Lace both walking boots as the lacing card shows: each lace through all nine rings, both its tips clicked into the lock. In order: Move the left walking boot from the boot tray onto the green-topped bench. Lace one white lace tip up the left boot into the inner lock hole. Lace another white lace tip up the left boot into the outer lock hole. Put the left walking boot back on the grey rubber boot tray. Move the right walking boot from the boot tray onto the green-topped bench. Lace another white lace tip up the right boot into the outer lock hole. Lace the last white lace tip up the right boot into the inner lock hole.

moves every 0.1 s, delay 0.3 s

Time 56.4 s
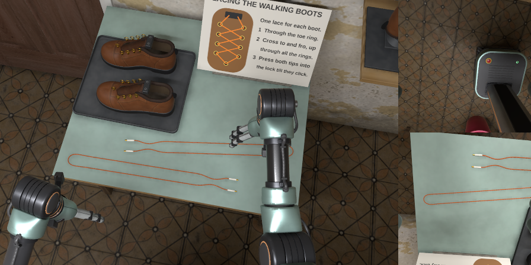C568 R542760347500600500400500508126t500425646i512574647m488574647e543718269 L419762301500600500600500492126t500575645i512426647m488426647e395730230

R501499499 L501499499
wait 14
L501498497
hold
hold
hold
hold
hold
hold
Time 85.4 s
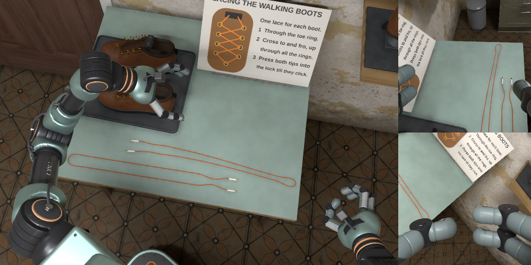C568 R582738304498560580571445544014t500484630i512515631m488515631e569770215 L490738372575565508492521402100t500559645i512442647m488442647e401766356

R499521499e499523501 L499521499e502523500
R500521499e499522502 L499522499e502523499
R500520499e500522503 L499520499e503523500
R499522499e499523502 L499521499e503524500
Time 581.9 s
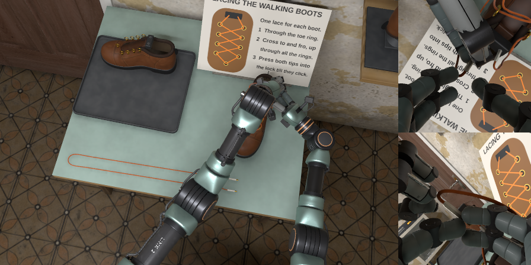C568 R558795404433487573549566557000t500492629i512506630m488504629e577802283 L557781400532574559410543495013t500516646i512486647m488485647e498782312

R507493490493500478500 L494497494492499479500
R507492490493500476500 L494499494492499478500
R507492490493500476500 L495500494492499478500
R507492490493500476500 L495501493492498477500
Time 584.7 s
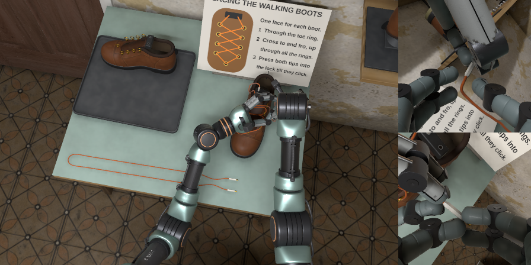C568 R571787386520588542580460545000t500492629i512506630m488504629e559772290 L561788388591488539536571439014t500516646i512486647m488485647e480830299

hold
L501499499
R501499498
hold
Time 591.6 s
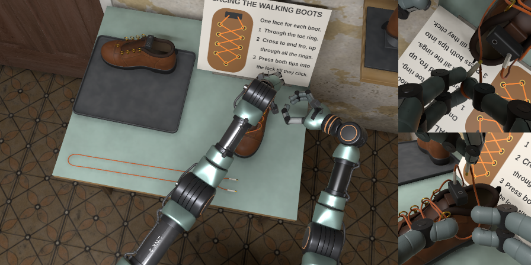C568 R574800395433536565567490574012t500485629i512514631m488514631e586793283 L559790408529576558411544488000t500506645i512494647m488497646e496774314

L498500498
hold
hold
hold
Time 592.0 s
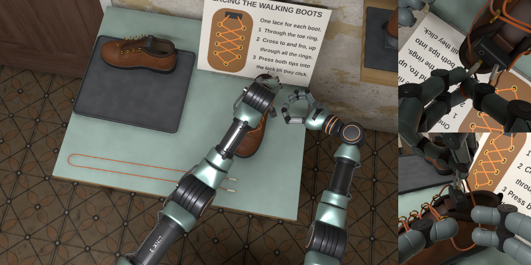C568 R574801396430531565566491575012t500485629i512514631m488514631e586792283 L558794407528578556410542487000t500506645i512494648m488497646e496776314

hold
R498499498 L498499498
R496499498 L497499498
hold
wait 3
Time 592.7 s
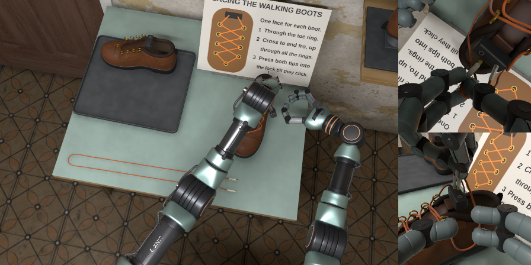C568 R573801396430531565566491575012t500485629i512514631m488514631e586793283 L558794407528578556410542487000t500506645i512494648m488497646e496776314

hold
L498499498500497498500
L498500497500495495500
L498501497500491491500
L498500498500489489500
L498500498500490490500
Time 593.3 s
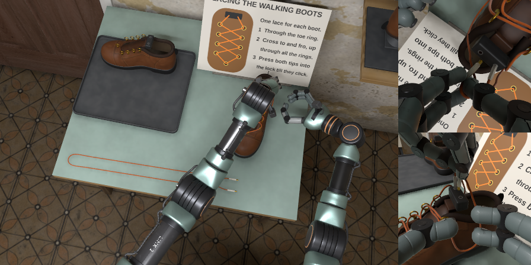C568 R573801396430531565566491575012t500485629i512514631m488514631e586793283 L558794407528577557411544484000t500506645i512494647m488497646e497779314

L498500498500493493500
L498500498500496496500
L499499499
L499499499
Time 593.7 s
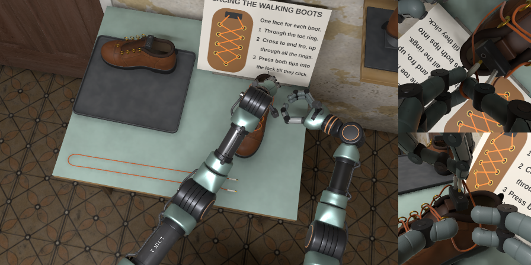C568 R573801396430531565566491575012t500485629i512514631m488514631e586793283 L557794406531574560420554474000t500506645i512494647m488497646e497785313

hold
hold
hold
hold
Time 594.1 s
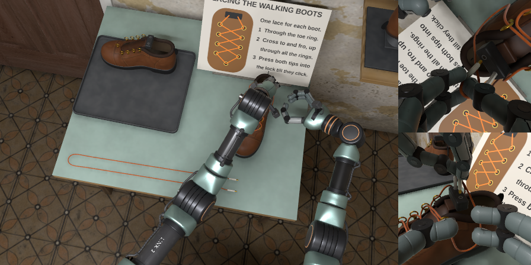C568 R573801396430531565566491575012t500485629i512514631m488514631e586793283 L557794406531573561423557471000t500506645i512494647m488497646e497786312

L499499499
L499500499501500501500
L500500499
L500501499500500501500
L499502499500500501500
L499504499
L499504499
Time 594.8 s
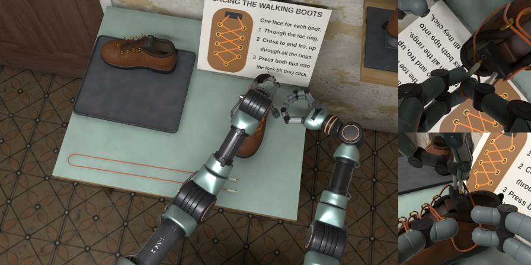C568 R573801396430531565566491575012t500485629i512514631m488514631e586793283 L558795406530573561422556471000t500506645i512494647m488497646e497786312

L499503499
hold
hold
hold
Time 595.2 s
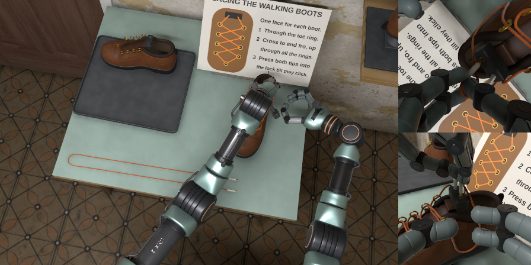C568 R573801396430531565566491575012t500485629i512514631m488514631e586793283 L558796407530573561422556471000t500506645i512494647m488497646e497786312

hold
hold
L499500499
hold
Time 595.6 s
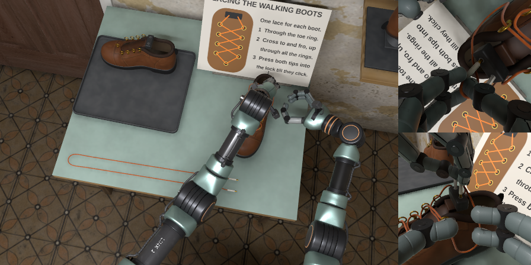C568 R573801396430531565566491575012t500485629i512514631m488514631e586793283 L558797407530573561422556471000t500506645i512494647m488497646e497787312

hold
L499500499t500493497i500508497m500504498
Lt500488494i500512495m500508496
L499501499t500486493i500513494m500509495
L499502499i500514494
